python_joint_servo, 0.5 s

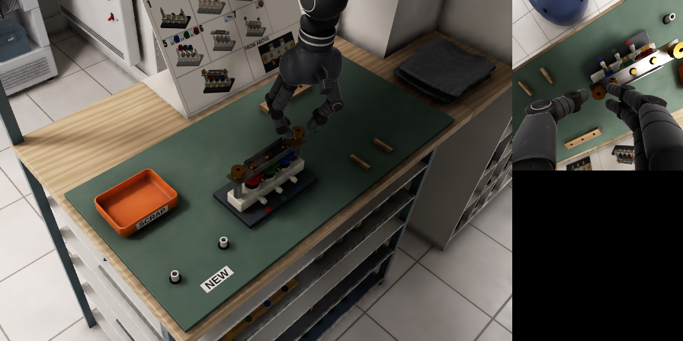R joints 115 31 -109 111 -75 17 117, 715 -98 139, 3 3 -100, 61 79 4, 28, tips 0 -26 177, 15 24 178, -15 25 178. Torso joints 604. Base. Camera 297 534 785, 44 -54 -72, -75 -66 4
arm.servo_j([2.014, 0.542, -1.899, 1.941, -1.312, 0.290, 2.039])
arm.gripper.move(0.028)
arm.move_thumb(0.000, -0.026, 0.177)
arm.move_index(0.015, 0.024, 0.178)
arm.move_middle(-0.015, 0.025, 0.178)
torso.move(0.604)
base.move(0.000, 0.000, 0.000)

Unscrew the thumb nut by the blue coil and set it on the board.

arm.servo_j([2.062, 0.509, -1.977, 1.951, -1.259, 0.295, 2.798])
arm.gripper.move(0.018)
arm.move_thumb(0.000, -0.021, 0.177)
arm.move_index(0.015, 0.018, 0.178)
arm.move_middle(-0.015, 0.020, 0.178)
